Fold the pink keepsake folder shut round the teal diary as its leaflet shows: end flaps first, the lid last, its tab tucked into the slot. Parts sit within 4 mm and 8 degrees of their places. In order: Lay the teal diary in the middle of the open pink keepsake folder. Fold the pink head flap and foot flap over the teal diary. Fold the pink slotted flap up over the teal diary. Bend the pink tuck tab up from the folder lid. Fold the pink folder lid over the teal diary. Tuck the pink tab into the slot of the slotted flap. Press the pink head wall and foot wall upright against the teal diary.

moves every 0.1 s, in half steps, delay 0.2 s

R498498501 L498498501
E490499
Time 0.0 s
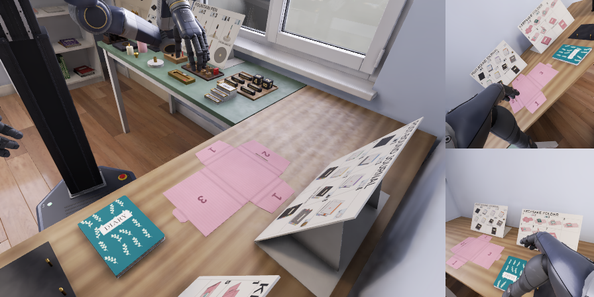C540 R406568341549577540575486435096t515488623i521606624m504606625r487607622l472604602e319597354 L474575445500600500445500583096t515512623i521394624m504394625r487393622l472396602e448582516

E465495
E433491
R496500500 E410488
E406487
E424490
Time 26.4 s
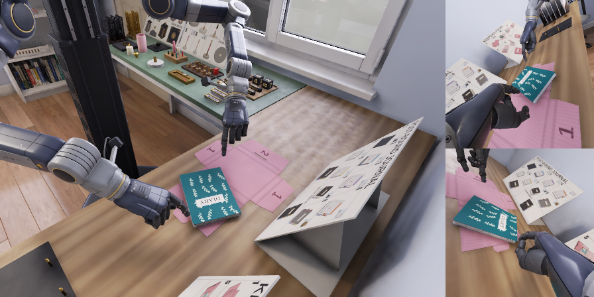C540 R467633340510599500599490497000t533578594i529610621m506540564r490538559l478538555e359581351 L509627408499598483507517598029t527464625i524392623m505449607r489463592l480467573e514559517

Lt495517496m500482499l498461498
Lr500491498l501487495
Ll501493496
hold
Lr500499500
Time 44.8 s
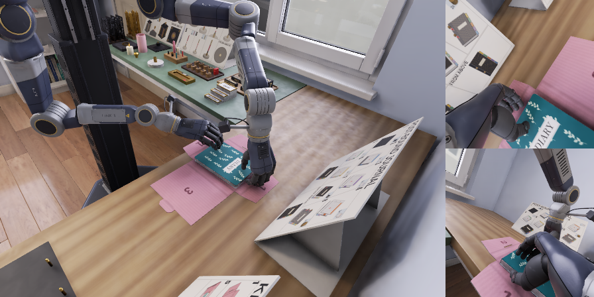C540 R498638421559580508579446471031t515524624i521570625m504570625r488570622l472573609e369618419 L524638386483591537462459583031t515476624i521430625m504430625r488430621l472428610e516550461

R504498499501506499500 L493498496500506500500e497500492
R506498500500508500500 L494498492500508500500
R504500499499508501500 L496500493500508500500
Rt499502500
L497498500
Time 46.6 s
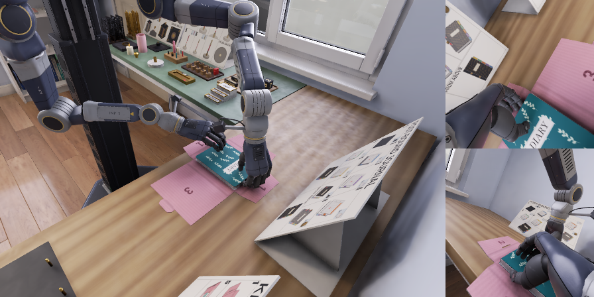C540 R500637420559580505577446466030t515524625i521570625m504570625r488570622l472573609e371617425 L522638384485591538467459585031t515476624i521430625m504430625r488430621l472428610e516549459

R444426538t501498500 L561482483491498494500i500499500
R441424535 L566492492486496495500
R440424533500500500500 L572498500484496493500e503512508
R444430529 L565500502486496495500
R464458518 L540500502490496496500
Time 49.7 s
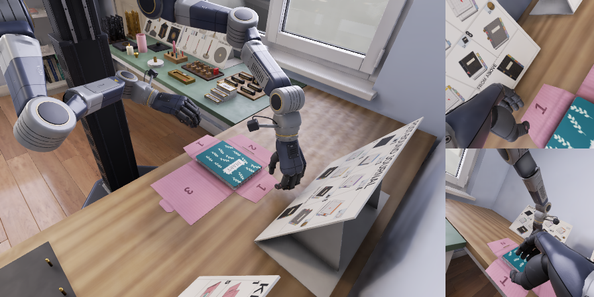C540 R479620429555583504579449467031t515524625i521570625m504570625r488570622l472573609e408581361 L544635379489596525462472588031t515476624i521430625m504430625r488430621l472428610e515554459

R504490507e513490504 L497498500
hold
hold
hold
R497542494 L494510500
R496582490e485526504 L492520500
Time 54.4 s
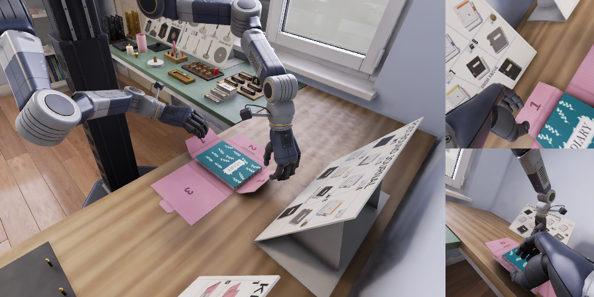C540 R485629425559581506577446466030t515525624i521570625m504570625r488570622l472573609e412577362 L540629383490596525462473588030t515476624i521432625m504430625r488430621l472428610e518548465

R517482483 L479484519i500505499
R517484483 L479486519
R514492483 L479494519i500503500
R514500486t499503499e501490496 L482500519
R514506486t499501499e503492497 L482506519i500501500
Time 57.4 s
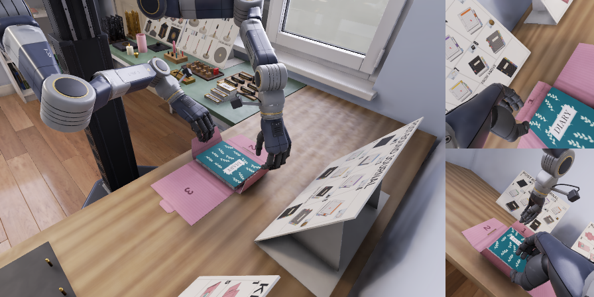C540 R489625416524597492579476443031t516524624i521570625m504570625r488570622l472573609e421571366 L534625389490596525462473589031t515476624i521430625m504430625r488430621l472428610e520543473

hold
R500496497
R501492496 Li500499500
R503492494
R503494494t500501500
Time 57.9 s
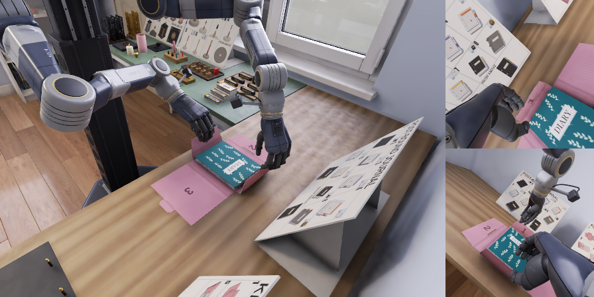C540 R489625416524597492579476443031t515524624i521570625m504570625r488570622l472573609e421570366 L534625389490596525462473589031t515476624i521431626m504430625r488430621l472428610e520543473

hold
R501500499
R500500500
Li500499500
Rt501502500
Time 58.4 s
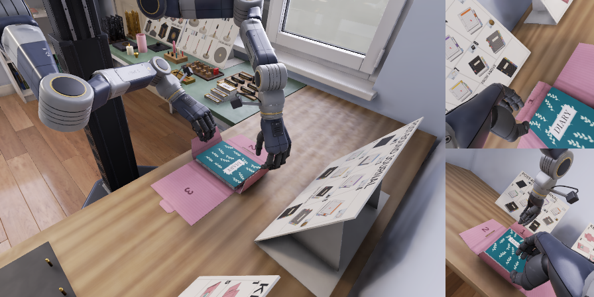C540 R490624415524597492579476443032t514523624i521570625m504570625r488570622l472573609e421570365 L534625389490596525462473589031t515476624i521431626m504430625r488430621l472428610e520543473

R499504499 Li500498500
R499508499
R500512497 L494504503
R503514494 L493504504i500499500
R507516490t501501500 L490506507e500496500
R510520490 L490508507
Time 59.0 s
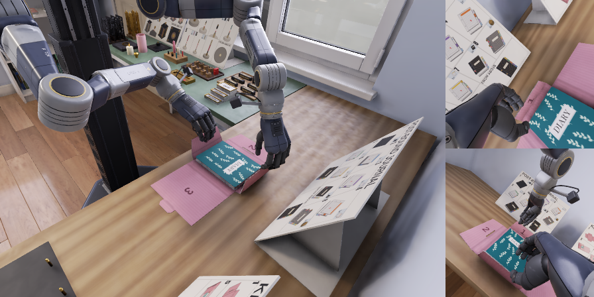C540 R490624415524597492579476444031t514524624i521570625m504570625r488570622l472573609e421570365 L534625389490596525462473589031t515476624i521429625m504430625r488430621l472428610e520543473

R511522489 L492508509
R508522489t502498501 L492510509501500501500i500499501
R506512494
Rt501496501
Rt501497501 Li501498501
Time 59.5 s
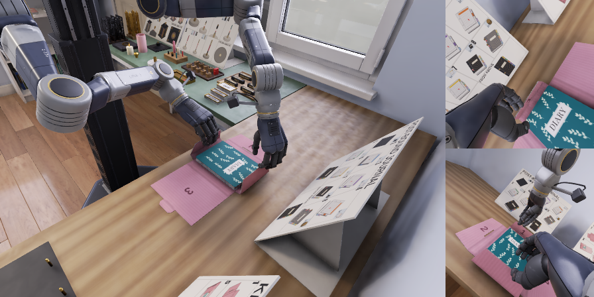C540 R492626413523597492579477443029t515526624i521570625m504570625r488570622l472573609e420570365 L532626391489596525462473589030t515476624i521431625m504430625r488430621l472428610e520542474

hold
R497500500 Li501498500
Rt499501500
Li500497500
R501500496 L494500506
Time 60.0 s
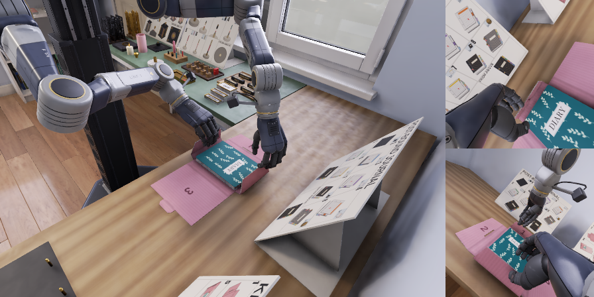C540 R492627413524597492579476443033t516522625i521570625m504570625r488570622l472573609e420571365 L532626391489596525462473589030t515476624i521431625m504430625r488430621l472428610e520542474

R508500489t499502499 L489498511i500497501
R512500484 L483498514
R514502483t499502499 L480500517
R514504483e500496497 L482500516i500501500
R512506484t498503500e501492496 L485502513
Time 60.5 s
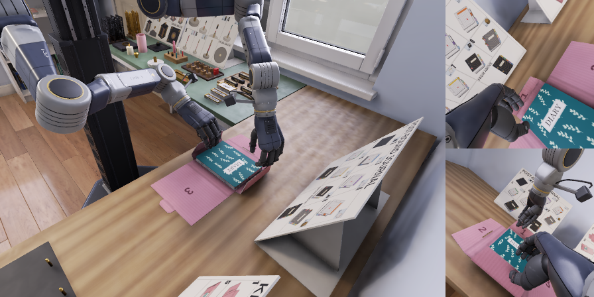C540 R494627411524597492579476444032t516522624i521570625m504570625r488570622l472573609e420571364 L529626393489596526462472588032t515476624i521428626m504430625r488430621l472428610e521541476

R510508487 L485506513i500502499
R508508489 L485508516e500492506
R506506491 L486506512e500494503
hold
R499502499 L496500501
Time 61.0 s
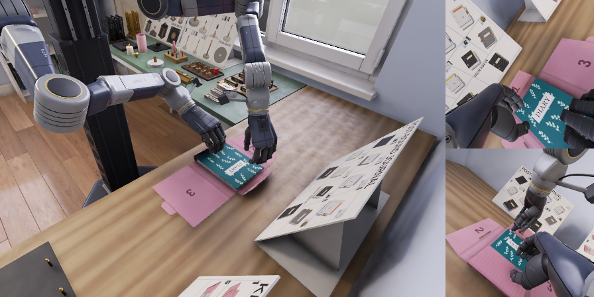C540 R498629407524597492579476443030t515525624i521570625m504570625r488570622l472573609e420570364 L526628397489596526462472588031t515476624i521430625m504430625r488430621l472428610e521539479

hold
hold
Rt500499499
R499502499 L507492490500498500500
R503506494500498500500t500499500 L526478473
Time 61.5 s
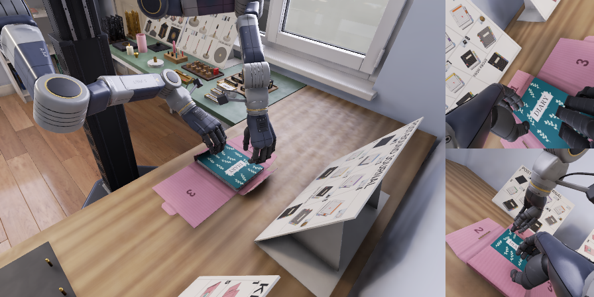C540 R498629407524597492579476443030t514525624i521570625m504570625r488570622l472573609e419570364 L525628397489596526462472588031t515476624i521430625m504430625r488430621l472428610e521539479

R506508491 L542474457500498500500
R506510491t501499501 L547484451e492516453
R504512493 L546496453e491520446
R504514496 L543504455
R503512497t500498500 L533512466
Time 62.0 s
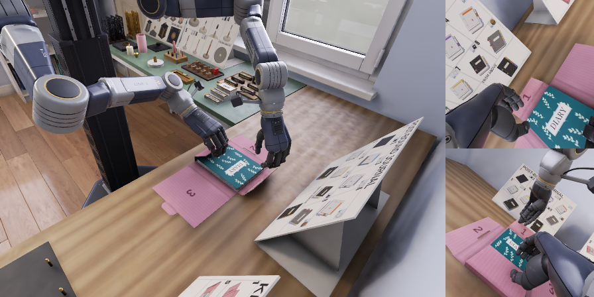C540 R499631405523597492579476444030t515525624i521570625m504570625r488570622l472573609e419570363 L534624389488596526461472588031t515476624i521430625m504430625r488430621l472428610e520541473

R503512497t500497500 L521522478
R501514499 L507526493
R500514500t500496501 L494526506
R499510501 L485514513
Rt500496501 L480496517
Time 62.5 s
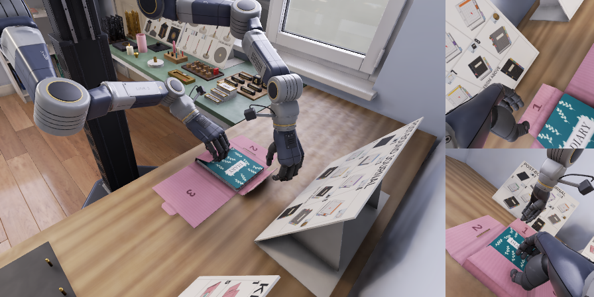C540 R501634404523597492579476444029t515526624i521570625m504570625r488570622l472573609e419572364 L542629382488596526461472588031t515476624i521430625m504430625r488430621l472428610e517548463

R497502500t500495501 L479486519
L479484519e506480520
Rt500495501 L478486520e506480517
Rt500495501e501496501 L476490522e506482520
Rt500494501 L474494524
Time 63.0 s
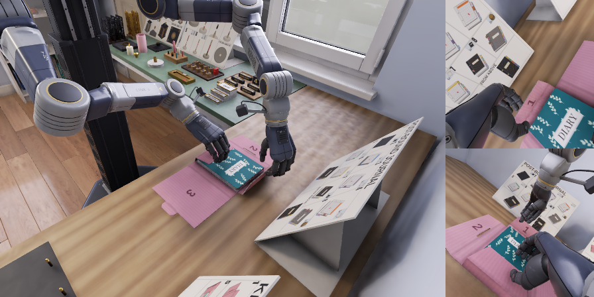C540 R501635404524597492579476444030t515525624i521570625m504570625r488570622l472573609e419572364 L537629386489596525461472588031t515476624i521430625m504430625r488430621l472428610e519546469

L474498524
L474502524
R497504503 L476504522i500501500
L478508520i500502501
L479512519
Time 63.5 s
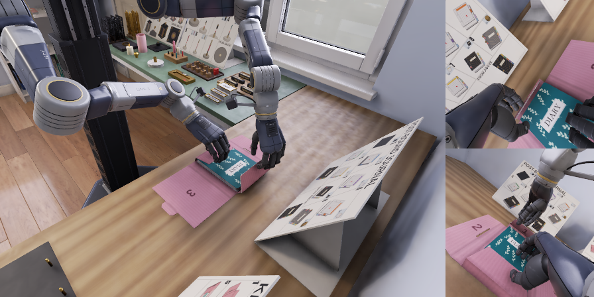C540 R501635404524597492579476444030t515524624i521570625m504570625r488570622l472573609e419571364 L531628392489596525461472588031t515476624i521429625m504430625r488430621l472428610e520542475

Rt500494501 L483512514
L490506507i500503499
Li500503499e499494496
Li500503499
Rt500493501
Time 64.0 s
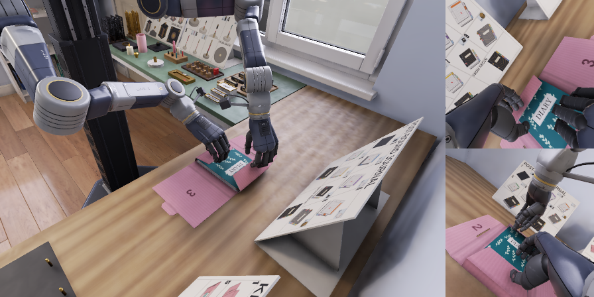C540 R501635404524597492579476444030t515524624i521570625m504570625r488570622l472573609e419571364 L527630396489596525461472588031t515476624i521430626m504430625r488430621l472428610e521541478

hold
L496502501
R493504504 L492506506
R492504506 L489512509
R490504507 L489514509
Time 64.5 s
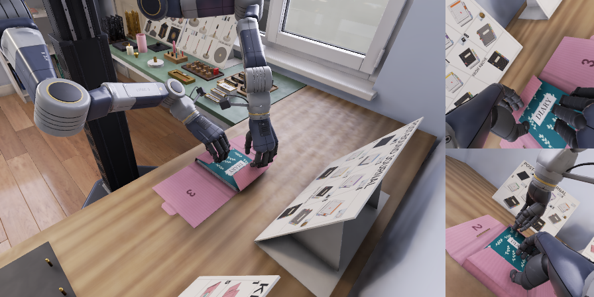C540 R501635404524597492579476444030t515524624i521570625m504570625r488570622l472573609e419572364 L527630396489596525461472588031t515476624i521431625m504430625r488430621l472428610e521540477

R490504510t499492501 L492514509
R490504510 L493512507i499500500
R490504510 L494510506
R490504507 L496510504i500498500
R492504506t499491501 L497506503
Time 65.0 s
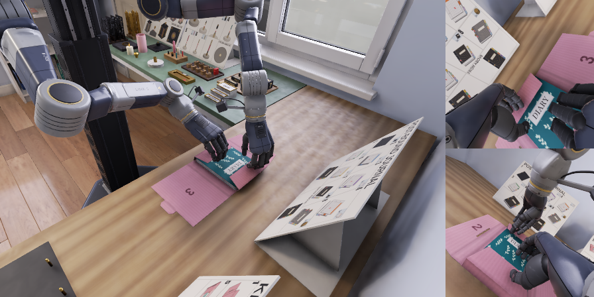C540 R500635405524597492579476444030t515525624i521570625m504570625r488570622l472573609e419573364 L525634398489596525461472588030t515476624i521432625m504430625r488430621l472428610e521542478

hold
L497500500
hold
hold
Rt499490500
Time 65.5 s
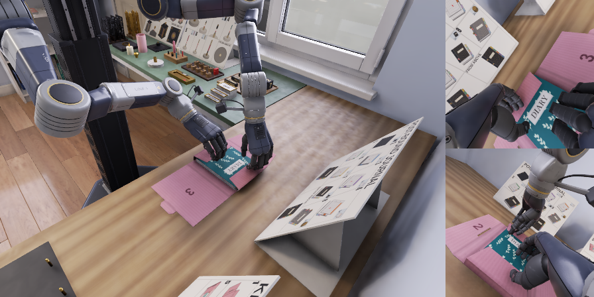C540 R499635406524597492579476444030t515525624i521570625m504570625r488570622l472573609e419573364 L525635398489596525461472588031t515476624i521431625m504430625r488430621l472428610e521543479

R497502503 L497500500i501499501
R499502501500498500500 L497504500
R499500496501500501500t498491501 L497506500
R497500489503502506500t499493501
R496502485507502510500 Li500497500
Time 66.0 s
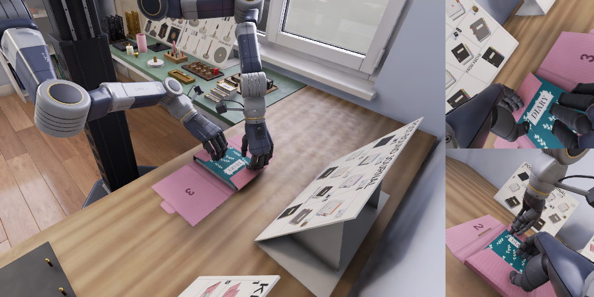C540 R499635406524597493580476444033t515521624i521570625m504570625r488570622l472573609e419573364 L525635398489596525461473588030t515476624i521432625m504430625r488430621l472428610e521543478

R494504480509502511500t498497501
R494504477510504510500t497498501 Li500496501
R494504477510504510500t497500500e493488487 Li500496501
R494504483506504508500t496501500e496490490 Li500495501m499500500
R496502490501502504500t496502500
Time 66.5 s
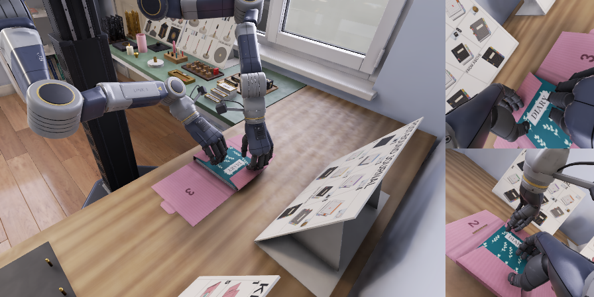C540 R498635402516599499580486441037t516518625i521570625m504570625r488570622l472573609e417572362 L525635398489596525461473588030t515476624i521432625m504430625r488430621l472428610e521543478

Rt497503500
Li501494501
Rt498503499
Rt499503499
hold
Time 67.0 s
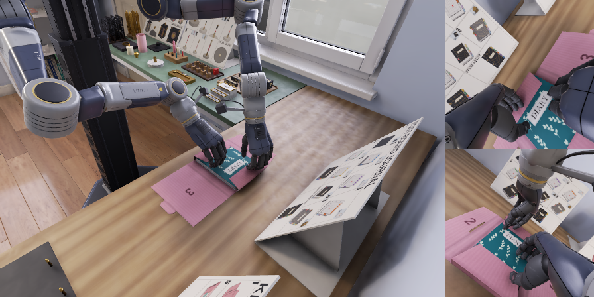C540 R498636400512599502579491440034t514521625i521570625m504570625r488570622l472573609e416571360 L525635398489596525461473588030t515476624i521432625m503430625r488430621l472428610e521543478

Ri500510500m500510500r500511500l500509500 Li500493502
Ri500519501m500515501r500518501l503509500
Ri500519500m500519502r500519501l502517497
Ri501519498m500519501r499519499l499516496
Ri502519496m501519499r498519497l496515495 Li501492501
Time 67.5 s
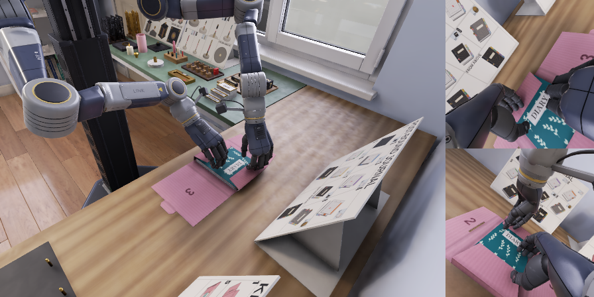C540 R498636400512599502579491440044t513524624i521585626m504582626r488584623l474581609e416571360 L525635398489596525461473588030t515476624i521432625m503430625r488430621l472428610e521543479

Ri502519495m500520498r498519496l495515494
Ri502518494m500520496r499519494l495514493
Ri501518492m500519494r499518493l496514491
Ri501517491m500519493r499517491l497512491 Li501491501
Ri501516489m500516493r499513493l497510492
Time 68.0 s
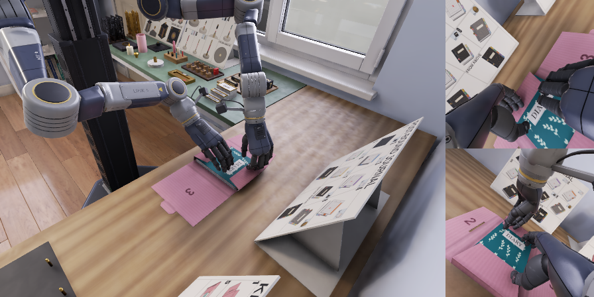C540 R498636400512599502579491440076t513524624i524615619m504614624r486615617l468607600e416571360 L525635398489596525461473588030t515476624i521431625m503430625r488430621l472428610e521543479

Ri501512492m500511495r499509495
Rm500508496r499506497
Rm500506498r499505497
Rm500505498
Rm500505498 Li500491502
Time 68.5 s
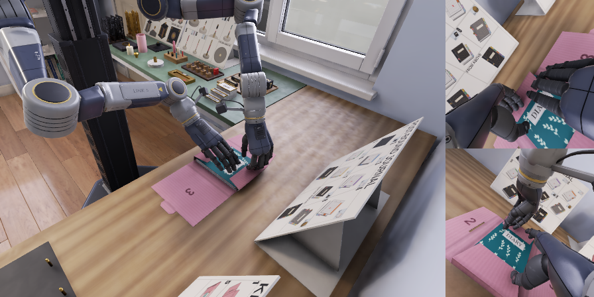C540 R498636400512599501579491440096t513523624i525635606m504636615r484634608l464619590e416571360 L525635398489596525461473588030t515476624i521431625m503430625r488430621l472428610e521543479

R501500499503500503500m500504498
R506502494507498510500
R508502494512498514500 Li501490501
R508502494513498515500
R504504496512498514500 L496504501
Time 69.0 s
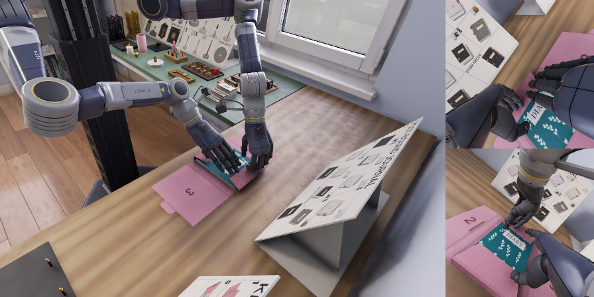C540 R498636400509600504580496440096t513524624i525635606m504642612r483636606l464619590e416570360 L525635398489596525461473588030t515476624i521431626m503430625r488430621l472428610e521543479

R501502496507500510500 L496500501
R499500499504500507500 L496490501
L496476499e499480499
Re500496500 L497474500e499482499
Li500502500
